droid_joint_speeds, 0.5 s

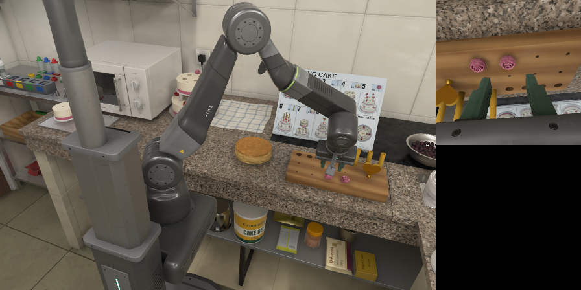R joints 64 38 83 35 51 -85, 338 -465 119, 50 0 -87, 0 100 0, 42. Torso joints 484. Base. Camera -577 -417 743, 78 30 -54, 35 -94 -1

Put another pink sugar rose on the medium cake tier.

[-0.15, 0.21, -0.07, 0.06, -0.19, 0.03, 0.62, 0.000, 0.000, 0.000, 0.000]
